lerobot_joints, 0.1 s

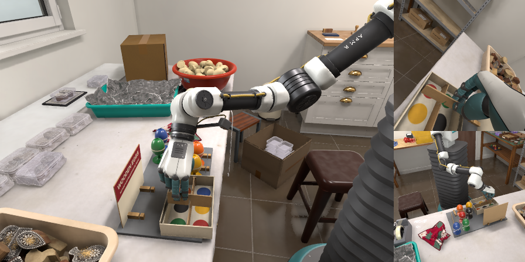R joints 27 29 71 58 -73 -58, 544 -375 96, 9 1 -100, 70 71 7, 0, tips 15 41 125, 24 53 126, 6 54 125, -10 42 56, -22 42 51. Torso joints 396. Base. Camera 759 5 546, -49 -70 -52, -81 58 -2
{"j1.pos": 27.4, "j2.pos": 29.2, "j3.pos": 70.7, "j4.pos": 58.1, "j5.pos": -73.4, "j6.pos": -57.8, "grip.pos": 0, "thumb_x.pos": 14.6, "thumb_y.pos": 41.4, "thumb_z.pos": 124.5, "index_x.pos": 23.6, "index_y.pos": 53.0, "index_z.pos": 125.7, "middle_x.pos": 6.0, "middle_y.pos": 54.5, "middle_z.pos": 125.1, "ring_x.pos": -10.3, "ring_y.pos": 41.9, "ring_z.pos": 56.1, "little_x.pos": -21.9, "little_y.pos": 41.8, "little_z.pos": 50.7, "t1.pos": 396.3, "forward.pos": 0.0, "left.pos": 0.0, "turn_left.pos": 0.0}

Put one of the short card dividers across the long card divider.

{"j1.pos": 27.1, "j2.pos": 29.0, "j3.pos": 70.7, "j4.pos": 58.1, "j5.pos": -73.3, "j6.pos": -57.9, "grip.pos": 0, "thumb_x.pos": 16.9, "thumb_y.pos": 59.8, "thumb_z.pos": 117.1, "index_x.pos": 22.1, "index_y.pos": 43.5, "index_z.pos": 122.2, "middle_x.pos": 5.2, "middle_y.pos": 46.9, "middle_z.pos": 121.4, "ring_x.pos": -10.5, "ring_y.pos": 42.1, "ring_z.pos": 56.0, "little_x.pos": -21.2, "little_y.pos": 41.0, "little_z.pos": 51.1, "t1.pos": 396.3, "forward.pos": 0.3, "left.pos": 0.0, "turn_left.pos": 0.0}
